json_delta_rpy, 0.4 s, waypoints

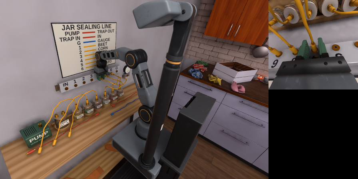R 569 -31 247, 11 0 -99, 0 100 0, 30. Base. Camera -214 551 757, 51 -68 -53, -76 -65 10

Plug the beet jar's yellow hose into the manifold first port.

{"arm": {"position": {"x": -37.9, "y": 28.2, "z": 35.4}, "rotation": {"roll": -1.2, "pitch": -0.9, "yaw": 3.5}}}
